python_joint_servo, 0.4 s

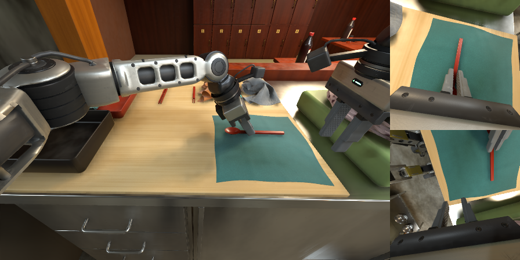R joints 127 64 -105 120 113 -98 -33, 348 -256 110, 0 0 -100, 100 -3 0, 30. L joints 93 3 -94 67 113 -57 -34, 485 -154 18, -3 -57 -82, -100 5 0, 10. Torso joints 374. Base. Head 0 40. Camera 125 0 315, 77 0 -64, 0 -100 0
right.servo_j([2.218, 1.112, -1.836, 2.095, 1.968, -1.708, -0.568])
right.gripper.move(0.030)
left.servo_j([1.624, 0.046, -1.644, 1.172, 1.980, -0.999, -0.598])
left.gripper.move(0.010)
torso.move(0.374)
base.move(0.000, 0.000, 0.000)
head.move(-0.001, 0.697)

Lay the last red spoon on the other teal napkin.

left.servo_j([1.625, 0.047, -1.645, 1.174, 1.979, -0.997, -0.596])
left.gripper.move(0.022)
